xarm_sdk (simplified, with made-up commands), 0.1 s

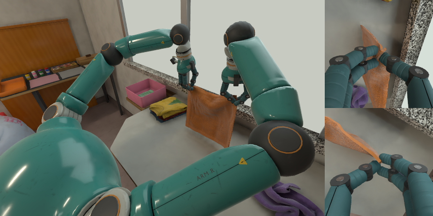R 611 -172 270, 25 1 -97, 47 -87 11, 0, tips 0 -6 143, 12 8 146, -12 3 145. L 611 43 257, 26 -1 -97, 97 0 26, 0, tips 0 8 144, 12 -9 146, -12 -7 145. Base. Camera 105 -405 598, 50 66 -56, 77 -64 -8
right.set_servo_cartesian([610.7, -171.7, 270.3, 173.3, -12.8, 29.8])
right.set_gripper_position(0)
right.move_thumb(0.0, -5.8, 143.1)
right.move_index(11.5, 8.0, 146.1)
right.move_middle(-11.5, 3.4, 144.6)
left.set_servo_cartesian([610.9, 42.7, 256.8, 165.0, 0.5, 90.1])
left.set_gripper_position(0)
left.move_thumb(0.0, 8.2, 143.9)
left.move_index(11.5, -8.9, 145.9)
left.move_middle(-11.5, -7.3, 145.2)
base.move(0.0, 0.0, 0.0)

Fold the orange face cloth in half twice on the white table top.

right.set_servo_cartesian([619.3, -172.9, 276.3, 172.4, -13.3, 31.5])
right.move_thumb(0.0, -1.2, 141.0)
right.move_index(11.5, 2.5, 143.6)
right.move_middle(-11.5, 1.2, 143.7)
left.set_servo_cartesian([617.7, 42.5, 260.8, 164.3, 0.3, 90.1])
left.move_thumb(0.0, 2.2, 141.3)
left.move_index(11.5, -3.6, 143.9)
left.move_middle(-11.5, -3.1, 143.6)
base.move(0.0, -0.1, 0.0)
